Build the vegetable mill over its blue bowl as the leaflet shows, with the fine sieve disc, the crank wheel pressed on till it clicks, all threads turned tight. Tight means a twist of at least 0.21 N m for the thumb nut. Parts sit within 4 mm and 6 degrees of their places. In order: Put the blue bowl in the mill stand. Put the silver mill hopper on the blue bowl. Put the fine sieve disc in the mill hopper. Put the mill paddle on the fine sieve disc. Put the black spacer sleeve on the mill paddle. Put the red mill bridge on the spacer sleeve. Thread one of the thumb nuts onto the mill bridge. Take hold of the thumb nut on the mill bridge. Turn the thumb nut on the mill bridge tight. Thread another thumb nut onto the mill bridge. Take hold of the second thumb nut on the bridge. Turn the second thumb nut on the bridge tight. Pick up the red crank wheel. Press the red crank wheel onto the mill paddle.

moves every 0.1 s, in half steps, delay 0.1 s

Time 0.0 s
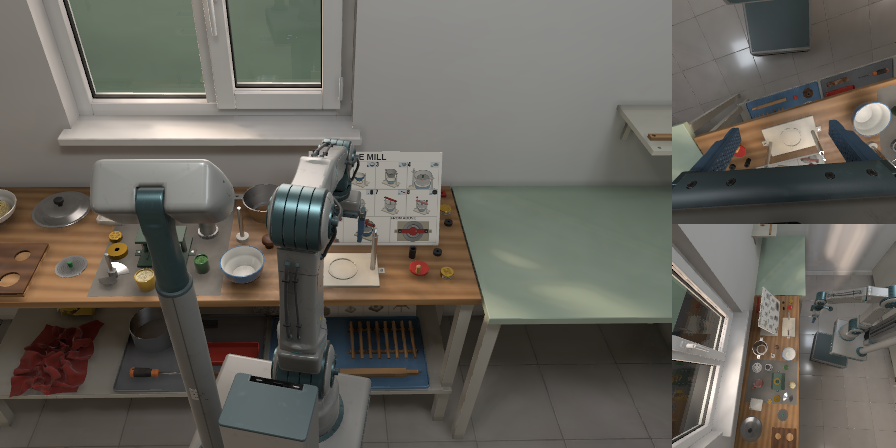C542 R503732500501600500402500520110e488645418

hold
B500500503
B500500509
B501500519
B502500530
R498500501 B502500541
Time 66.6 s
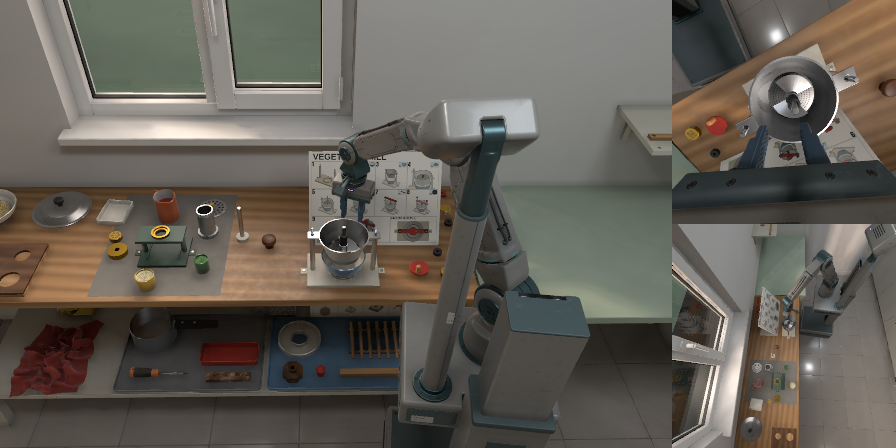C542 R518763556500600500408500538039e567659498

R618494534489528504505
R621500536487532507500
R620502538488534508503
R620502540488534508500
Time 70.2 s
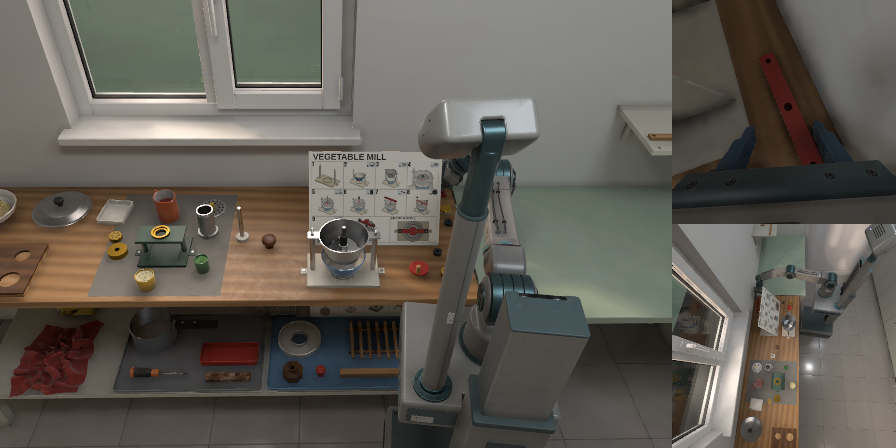C542 R587808642445582514526500597071e608726553

R475538507502502499500
R482526504
R490512501
hold
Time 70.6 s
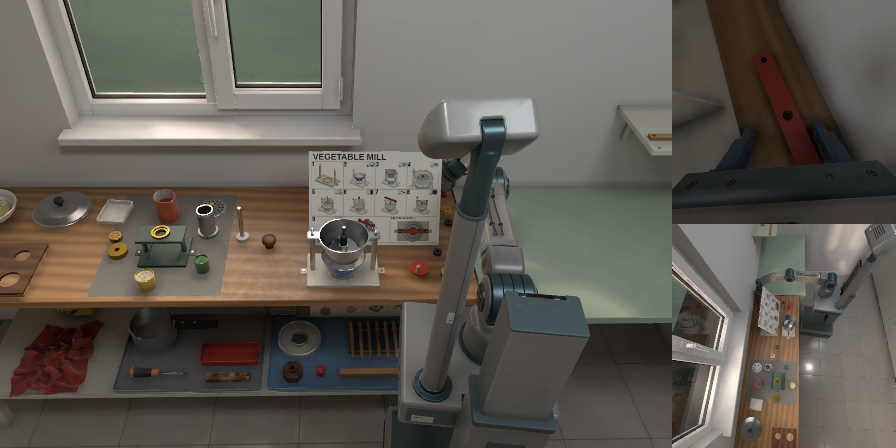C542 R583815644445582515526499597071e605733554

hold
R502498499500500500460
R502500499500500500460
R500500500500500500460
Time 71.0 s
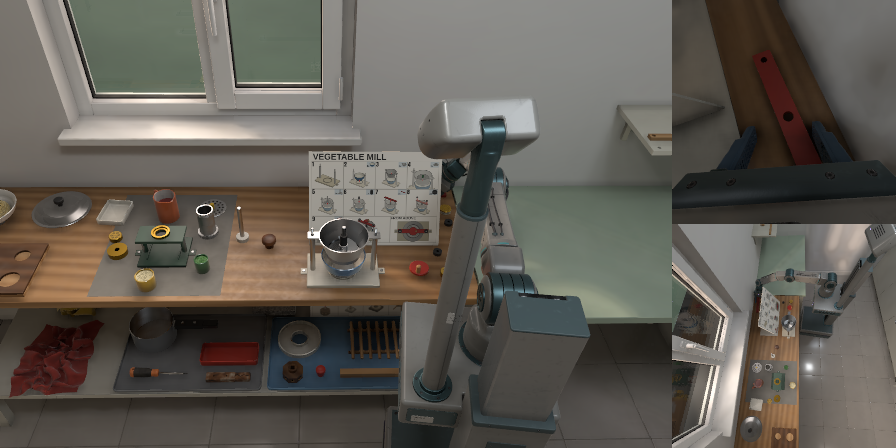C542 R583815644445582515526499596053e605733554

R500500500500500500462
hold
hold
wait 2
R500490500
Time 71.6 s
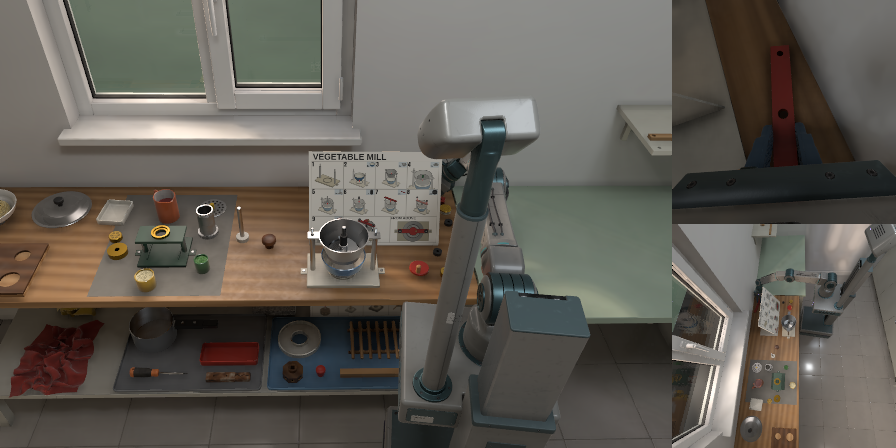C542 R583815644445582515526499596027e605734554

R502480499
R504466501
R510458499
R518454496
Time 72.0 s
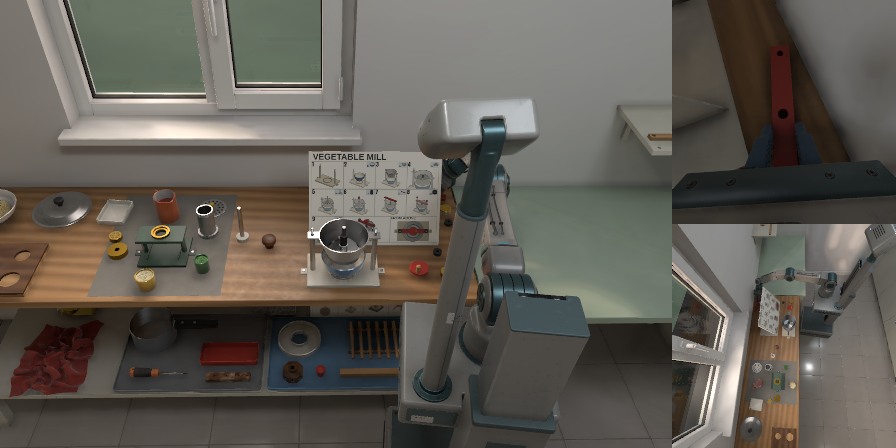C542 R583811644445582516526499596027e605731554

R521456493
R519466493
R514476497
hold
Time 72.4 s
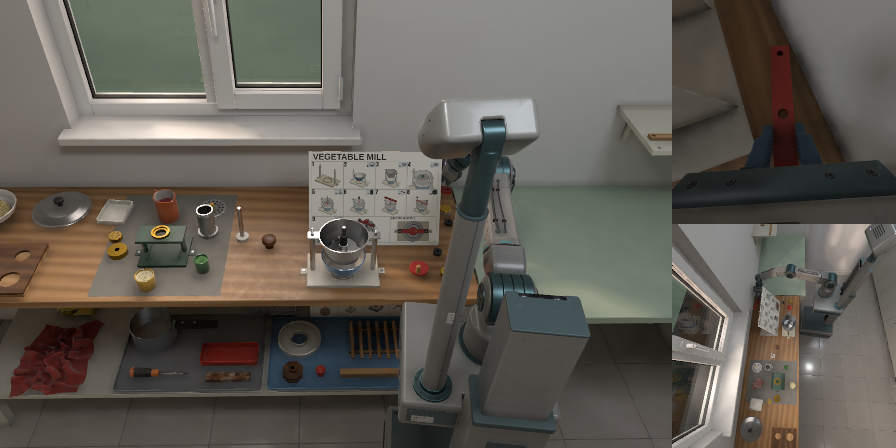C542 R587803643445582516526499596027e607723553

R502494499
hold
hold
R500500500
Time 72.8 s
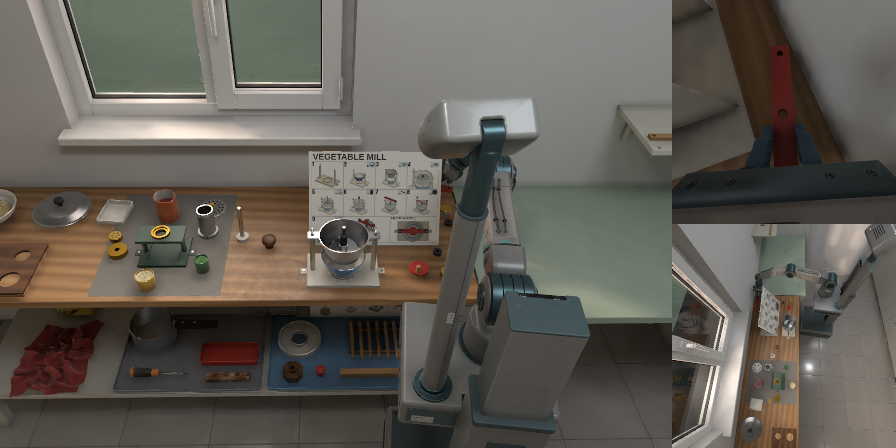C542 R587802642445582515526499596027e607722552

R504492501
R512476498
R524448496
R535422492500498500500
R541402490500496500500
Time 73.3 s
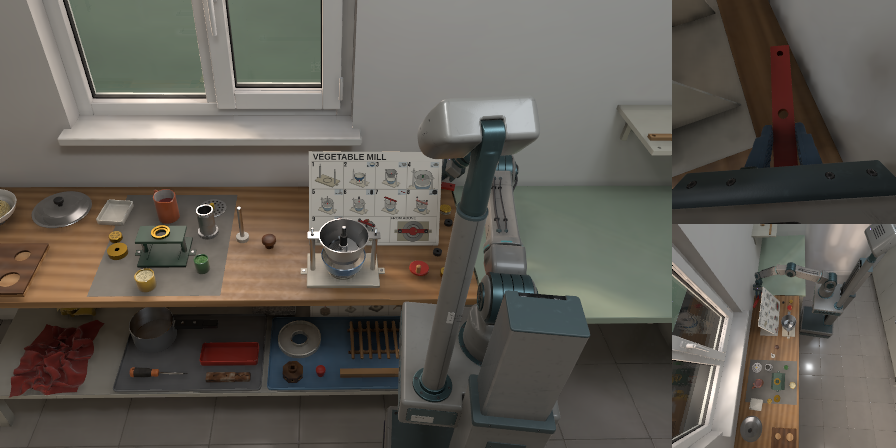C542 R590798642445582515526499596027e608719552

R538392487498496501500
R529388487498496501500
R526386489500494500500
R517386488501494502500
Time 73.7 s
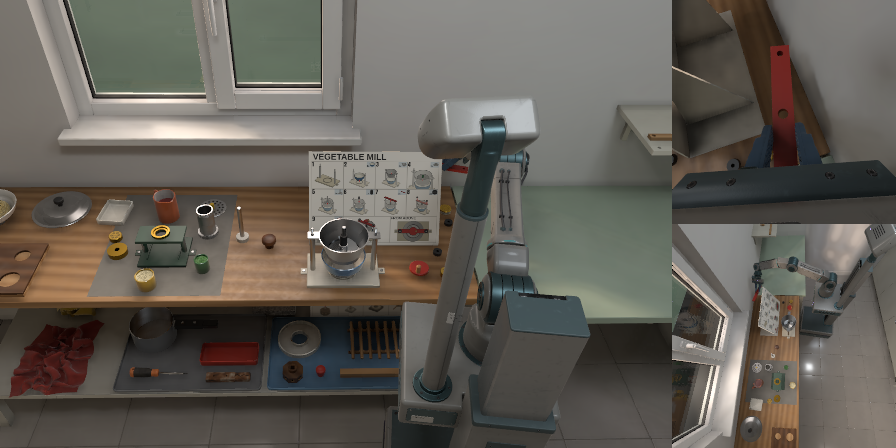C542 R597777640445582514524500597027e612708548

R508384487501494502500
R495386480500494500500
R484388474500494500500
R466400459500492500500
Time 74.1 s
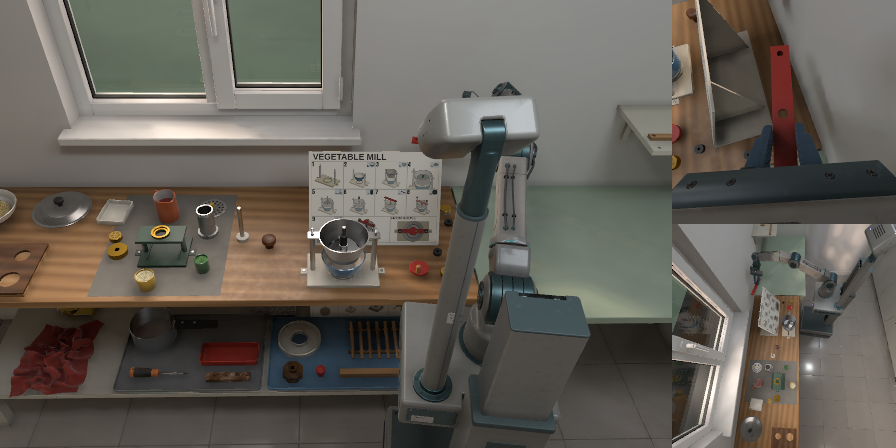C542 R599754637444582512520499598027e613700544

R449414446498492501500
R432436433498492501500
R423456426500494500500
R417476421500494500500
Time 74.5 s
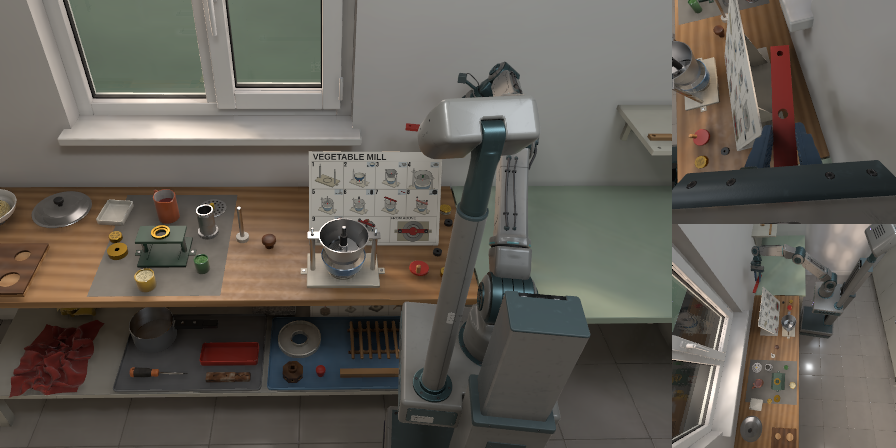C542 R590736627443582509515500599027e608684535

R414488420500494500500
R415498422498492501500
R414500420498492501500
R412500421500492500500
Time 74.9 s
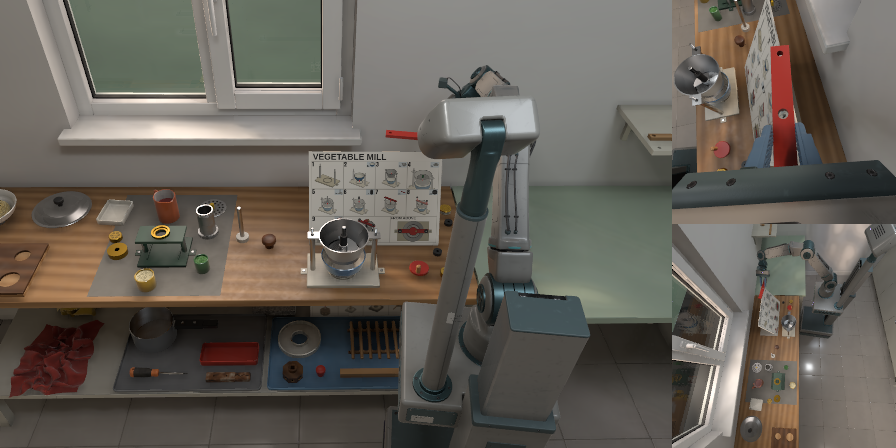C542 R572733611443582507511500599027e600668521

R412500421500494500500
R414500420500494500500
R414502420500494500500
R414506420500492500500
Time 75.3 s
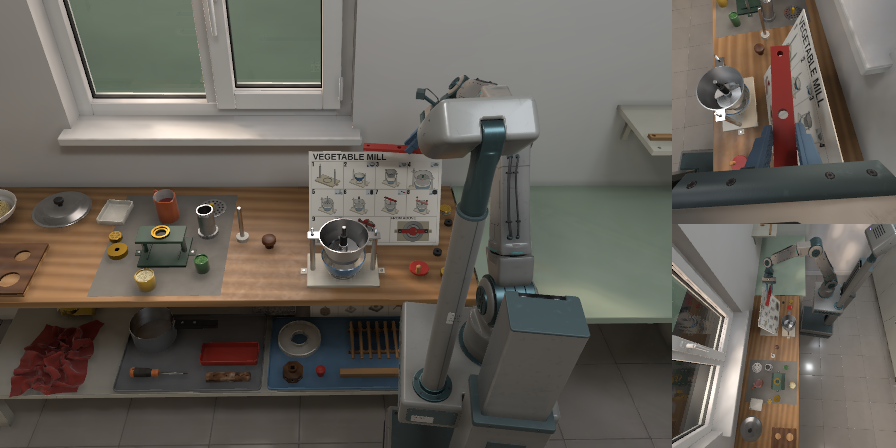C542 R555733595443582504507500600027e594659509

R416512419498492501500
R418518419498494501500
R423526419500494500500
R426536418500494500500
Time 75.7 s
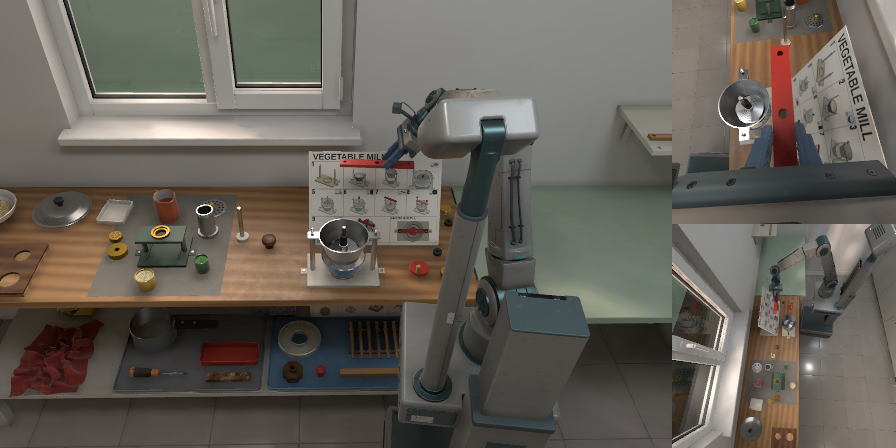C542 R537736579442582501502500600027e590654500

R434550422
R439560424499496503500
R446568426501496502500
R456574437500496500500
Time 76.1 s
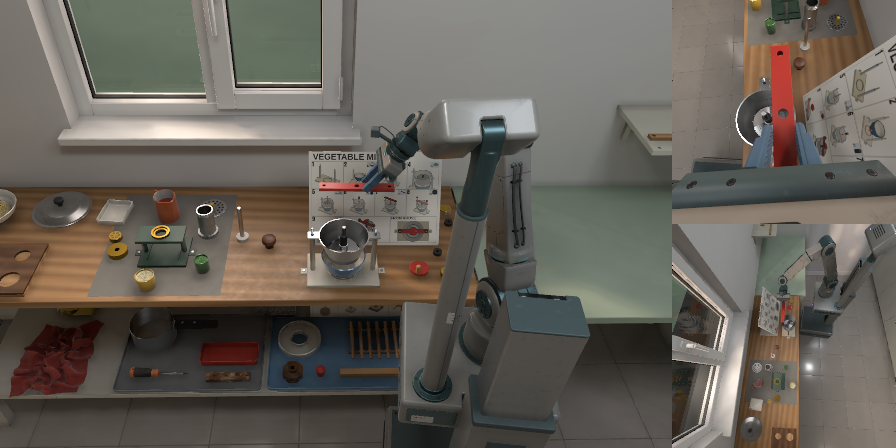C542 R523745563442582499499500600027e587653495

R469576456
R483564476500498500500
R494548489
R501526497
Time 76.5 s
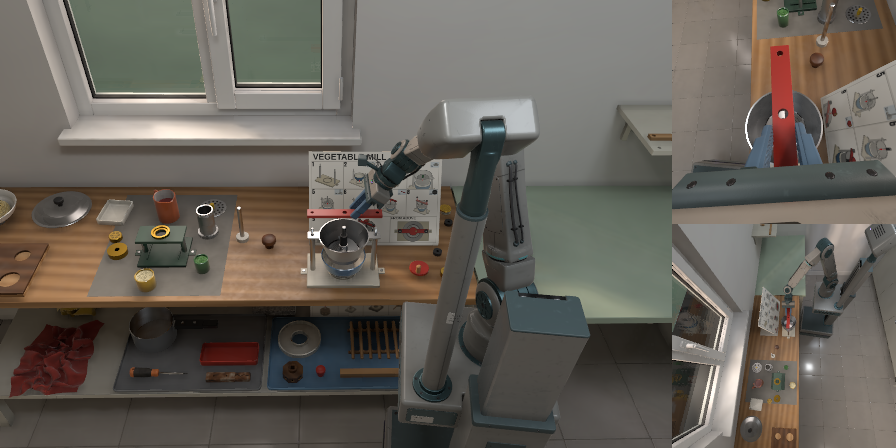C542 R516760554442582498496500600027e584654498

R502512499
hold
hold
hold
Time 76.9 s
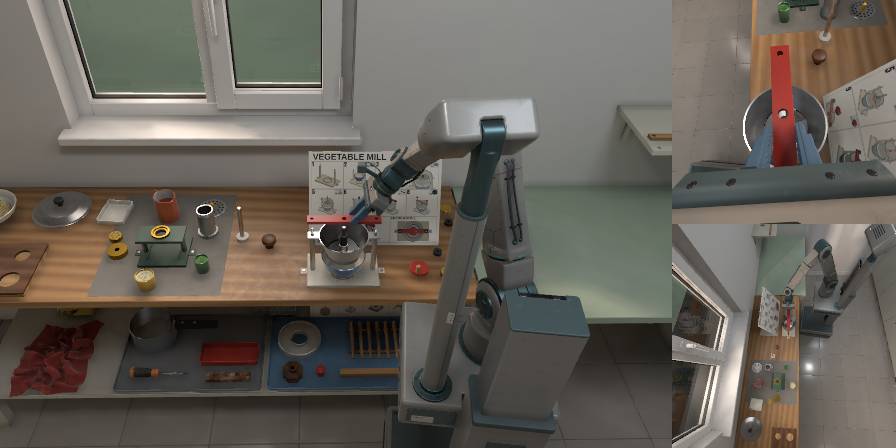C542 R516764553442582498496500600027e583656500

R500512500
R500524500
R500530500e490510514
R503524501e491508512
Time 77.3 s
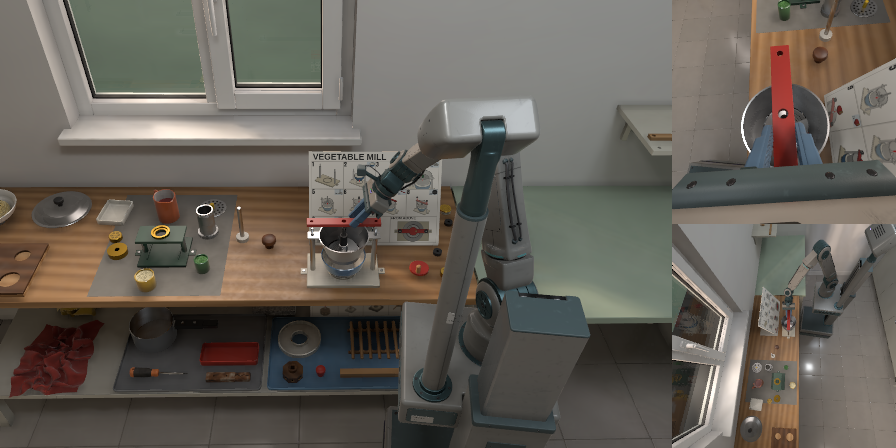C542 R516767553442582498496500600027e583656502

R502518499
R502518499
R500526500
R500532500
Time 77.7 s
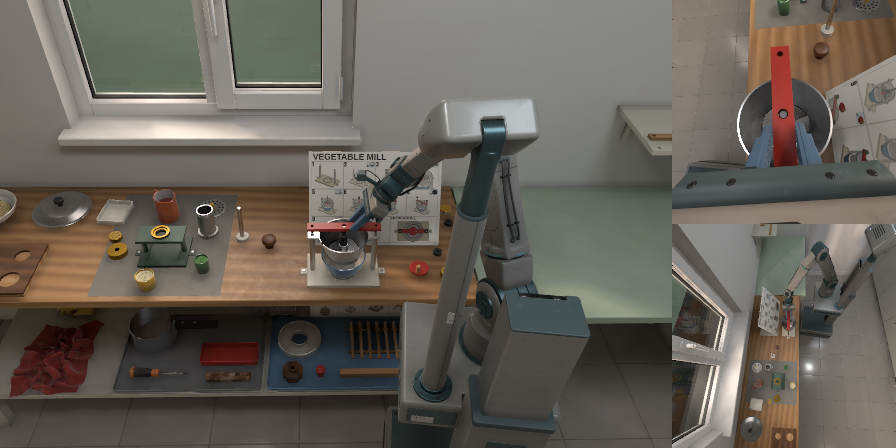C542 R516771553442582498496500600027e582658504

R501530502
R501522502
R500512500
hold
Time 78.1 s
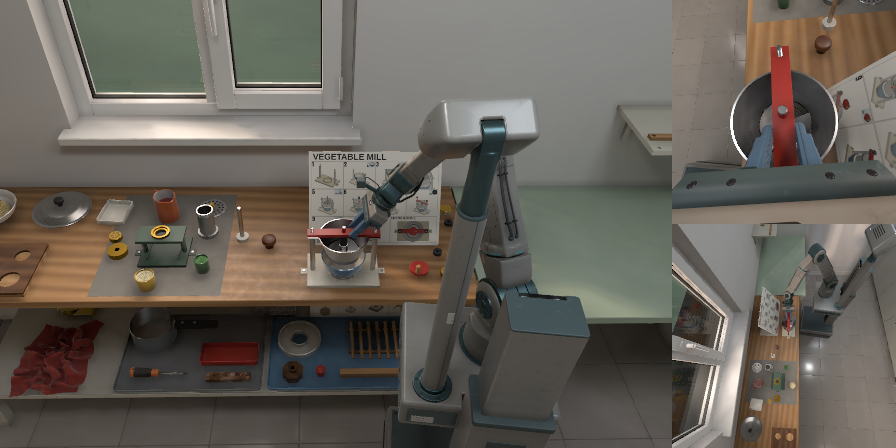C542 R516777553442582498496500600027e581661508

R500500500502500499500
hold
hold
hold
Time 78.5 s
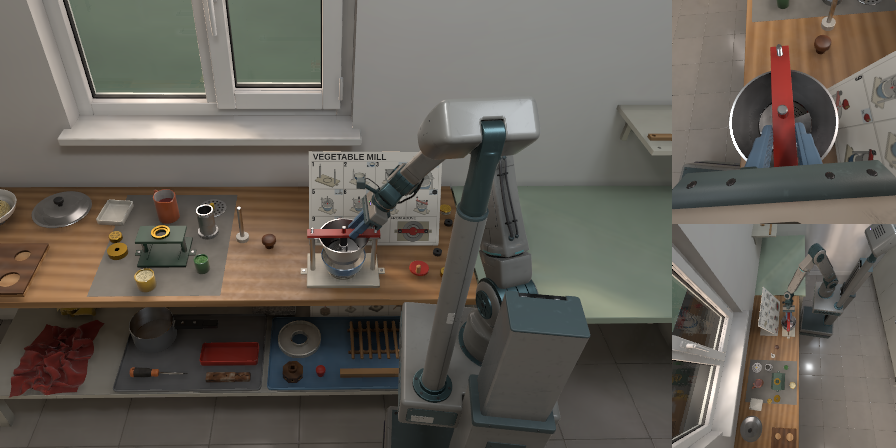C542 R516777553442582499496499600027e581661508

R501500502500500500515
hold
hold
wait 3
R510486499
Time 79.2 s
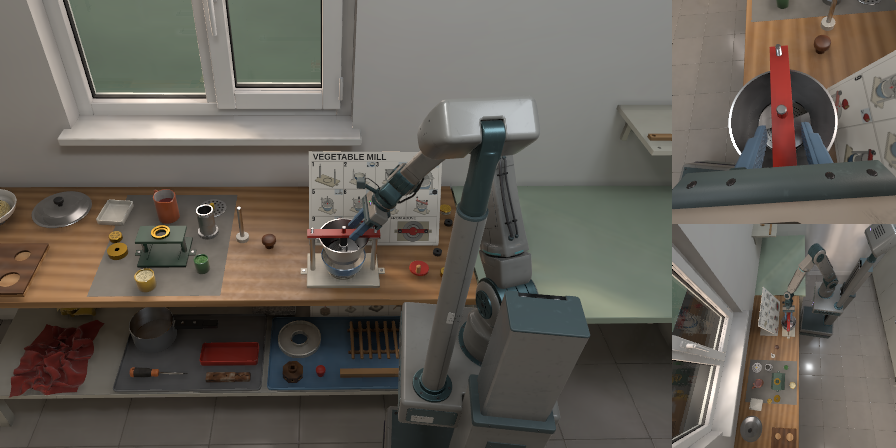C542 R516777553442582499496499600042e581661509

R523470500
R546450503499496498500
R564440507501486496500
R586450514503460490500
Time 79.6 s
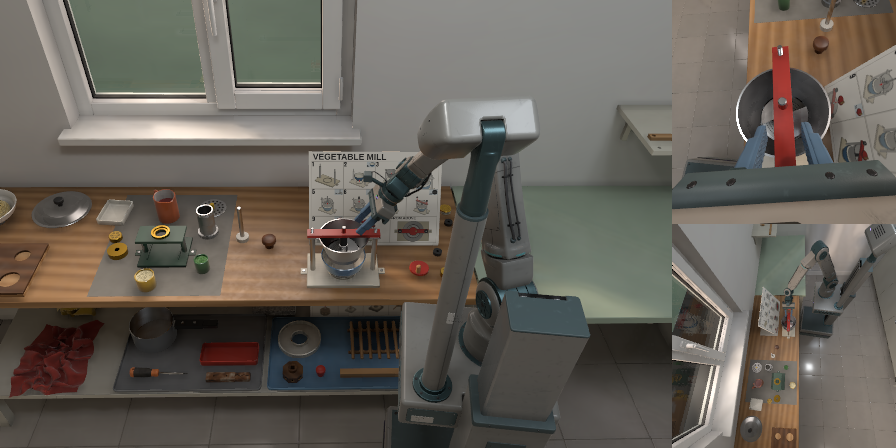C542 R522770553443582497494499600042e584658504

R605472522505434483500
R612494528506418481500
R606506530508414480503
R599512528512412481500
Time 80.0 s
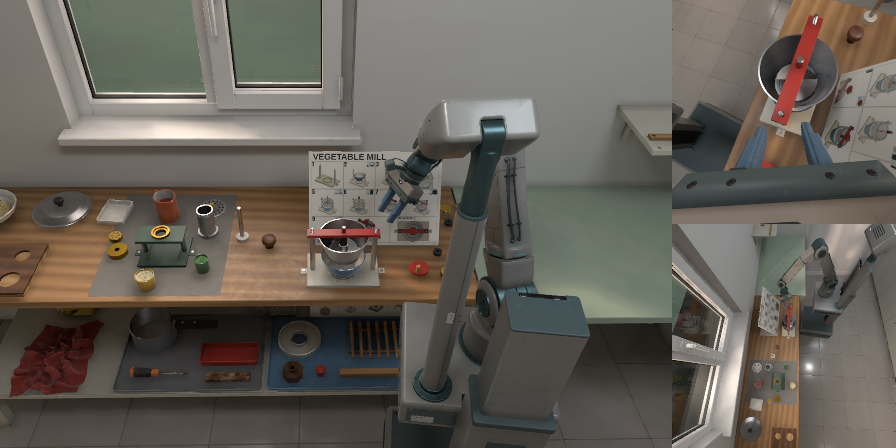C542 R542765558457588478451498587043e588657504

R594516530517412481500
R590516532518412485500
R586514533519412489500
R585514536521412493500
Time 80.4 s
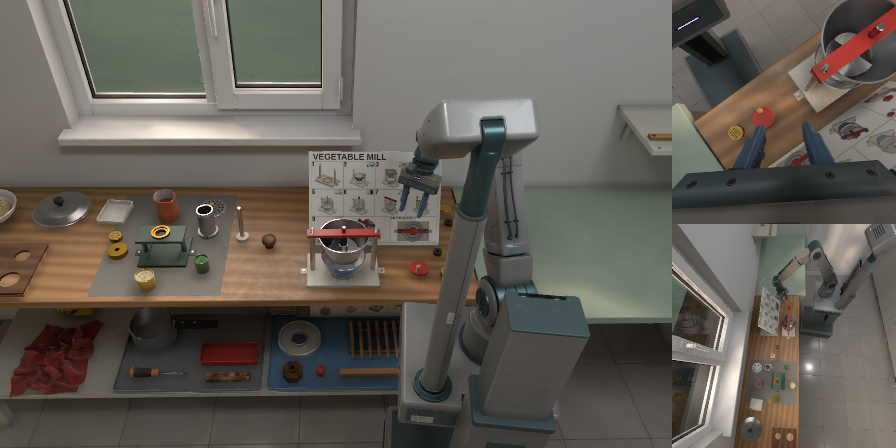C542 R561767564484594470410499544045e588661511

R580514535524412496500
R579514538523414498500
R577514536523414500503
R575516539523414505500
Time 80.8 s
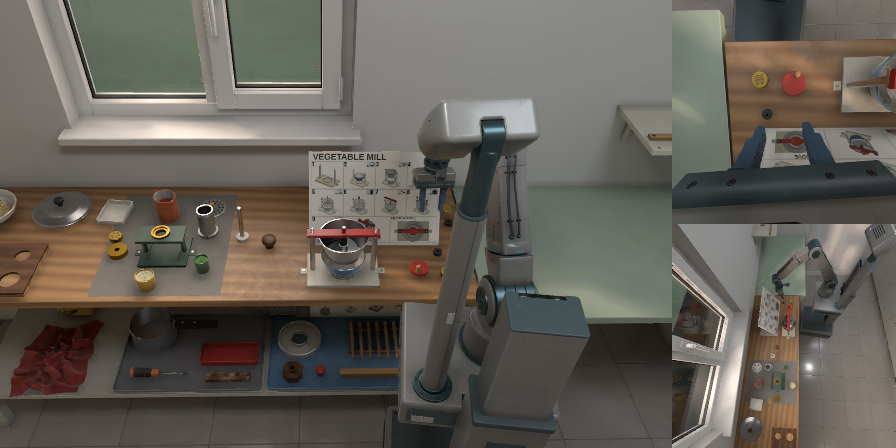C542 R577770571502598482401499484046e592661512

R574516542522414509500
R573518544519414512500
R572520547518414515500
R571526549515414518500
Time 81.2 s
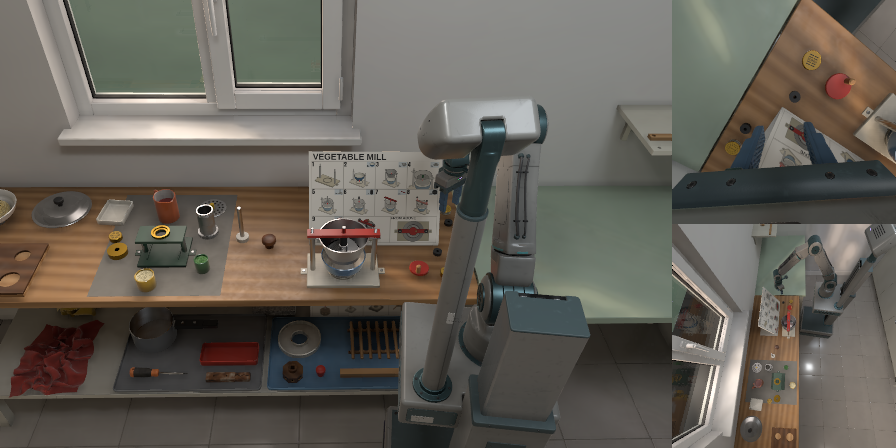C542 R592773579502600498428499430048e601661512

R568532554513416519500
R559546566509416520500
R545560573507422521503
R521578577503446516500
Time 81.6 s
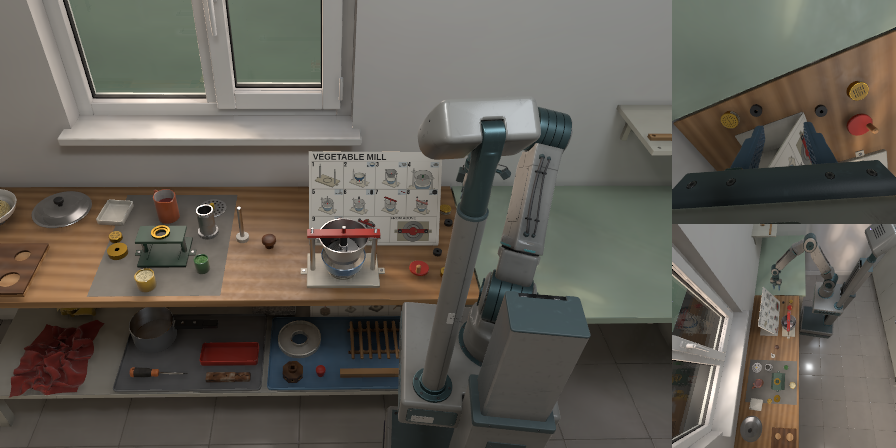C542 R605781591488599502479499402048e618668518

R500586572503472508500
R480586558
R476578540
R479558524
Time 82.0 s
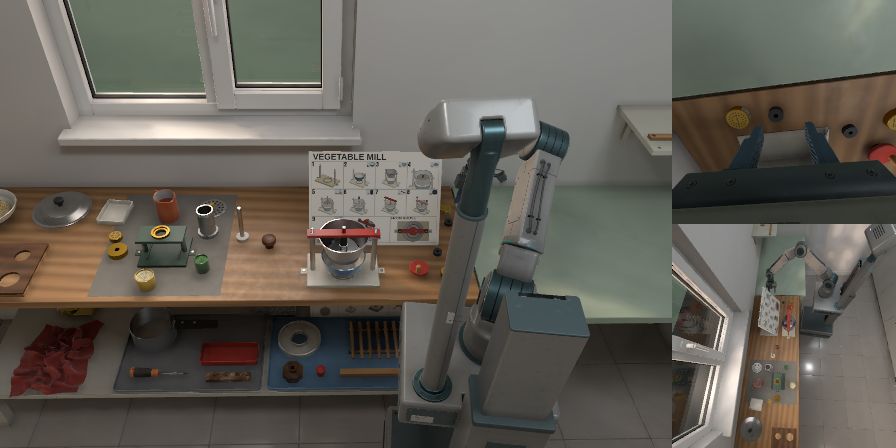C542 R605798604482598500498500400051e626687533

R483538512
hold
R498506501
R500500500
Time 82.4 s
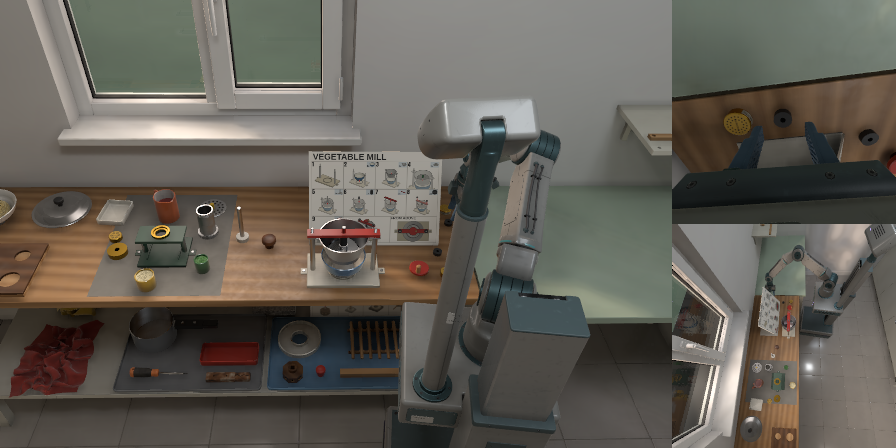C542 R603805607483598500498500400051e624693538

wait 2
R496514501
R494530502
R492544501
R492544501
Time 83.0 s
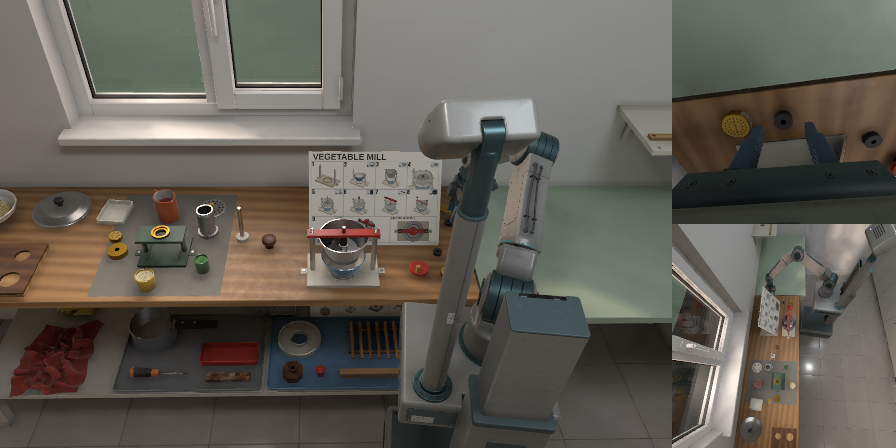C542 R602808607483598501498500400051e624695539

R494536500
R496526501
R498512501
hold
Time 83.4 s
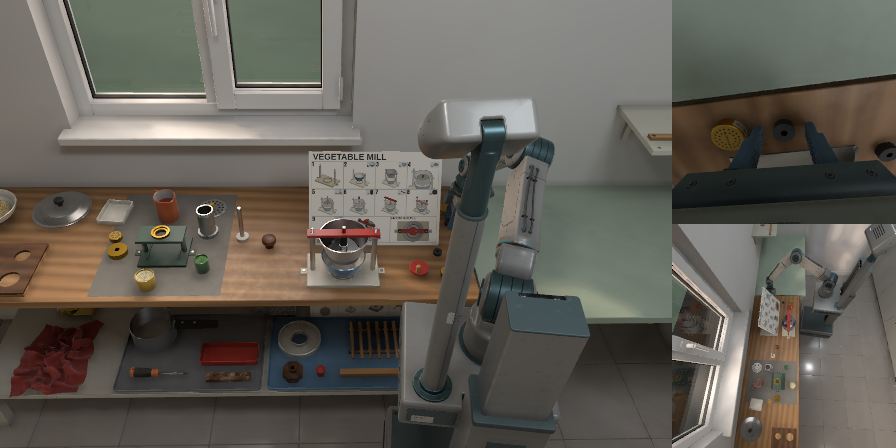C542 R601815607483598501498500400051e623700542

hold
R499500498500500500460
R500500500500500500460
R500500500500500500470
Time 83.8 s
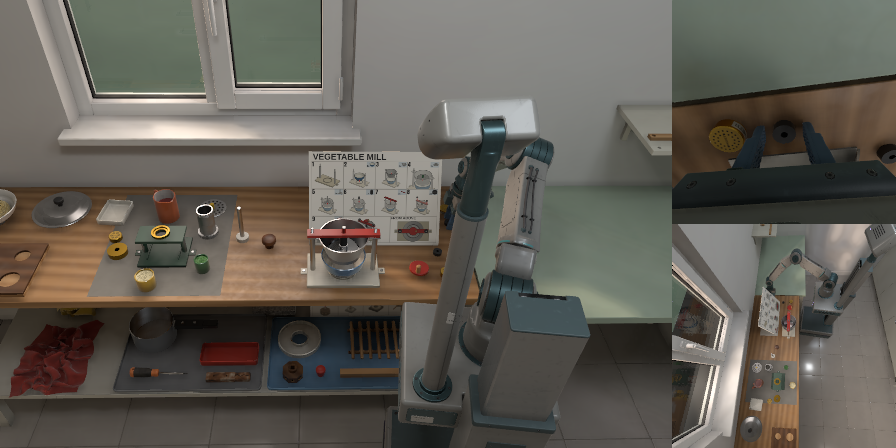C542 R601816607483598501498500400030e623700542

hold
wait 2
R504484499
R506464498
R509434490
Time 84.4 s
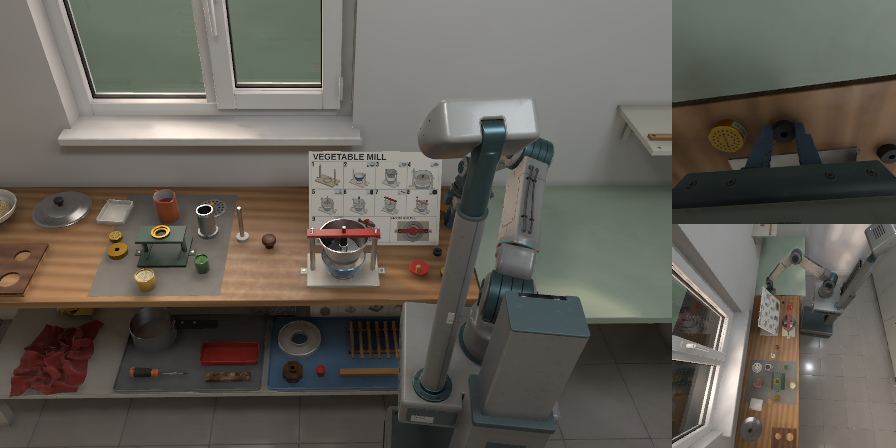C542 R601815607483598501498500400026e623699542

R510412480
R507396459500496500500
R500392441498488501500
R495394425498470501500
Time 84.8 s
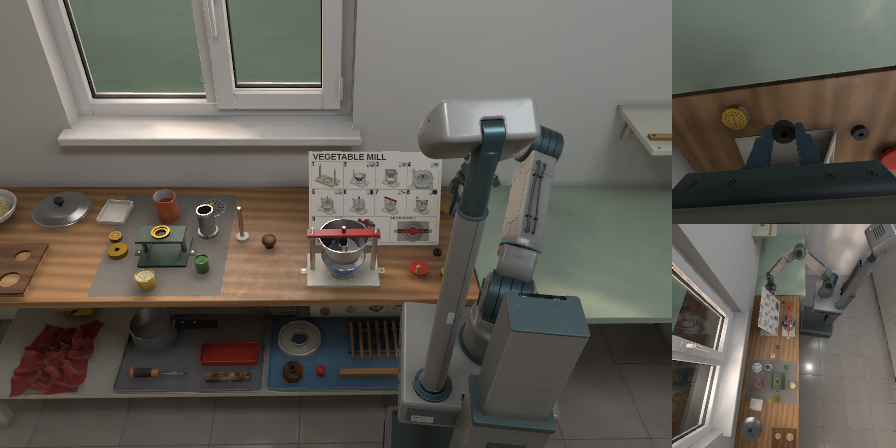C542 R602799603483598501499501400026e624687534

R484398419498454501500
R465410415500440500500
R442420414498432501500
R421434422498426501500
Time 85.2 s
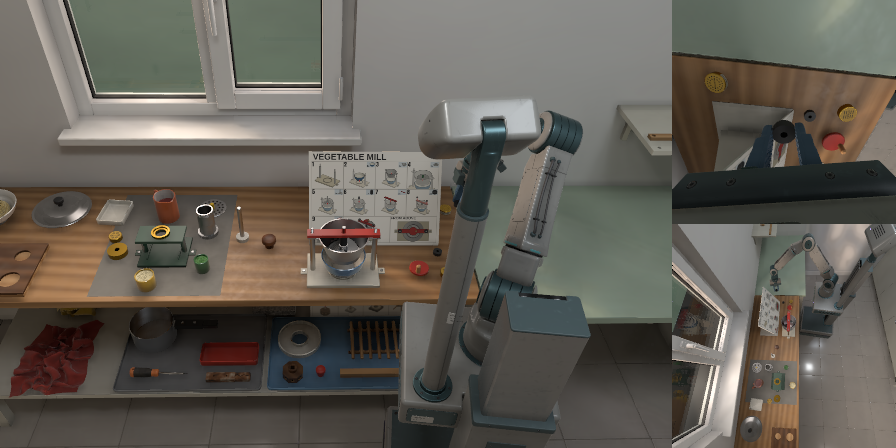C542 R599778587483599496526501404026e625671519

R407446429498420501500
R394458436500416500500
R388466442500414500500
R385474450500414500500
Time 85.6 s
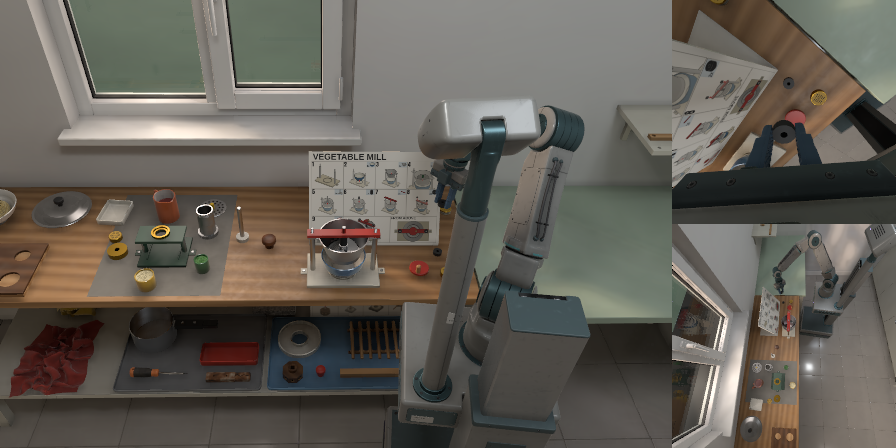C542 R581767573488599488573500431026e619663512

R384480454498414501500
R385484456498414501500
R385484458500414500500
R383484459500414500500
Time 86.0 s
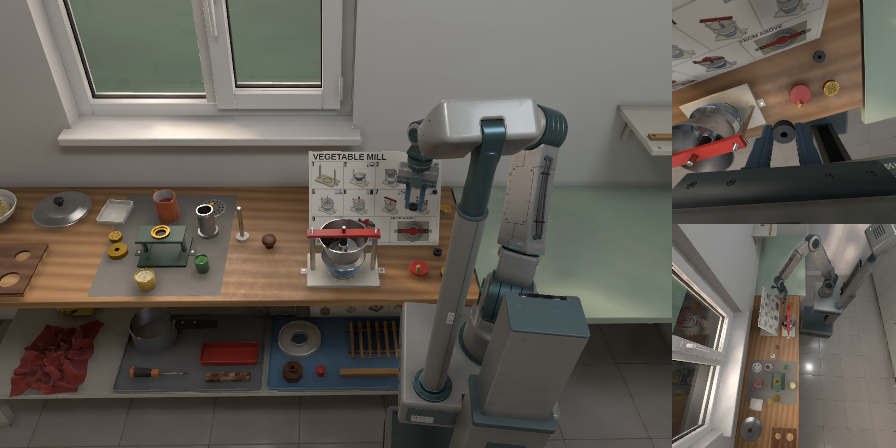C542 R558762563498598483599500486026e611664515

R380484462501414502500
R379488464501416502500
R378488467500420500500
R377490471500424500500
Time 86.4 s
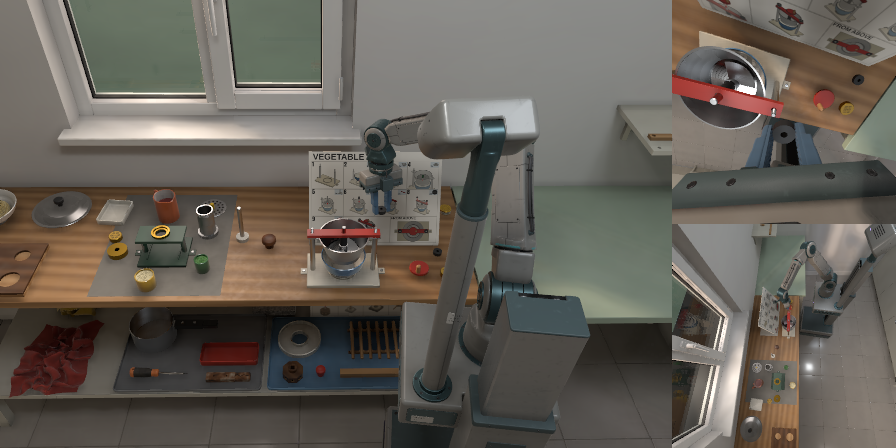C542 R534759556508599485589500545026e599669523

R375494476500430500500
R376500485501436502500
R378506492501444502500
R401522497500460500500
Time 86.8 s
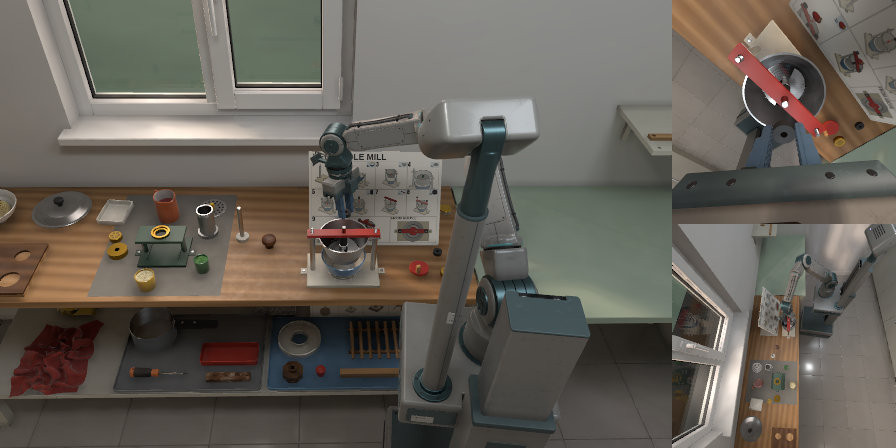C542 R508758551515598490557499582026e580679529

R428536500500476500500
R462540501
R485532501
R500518500
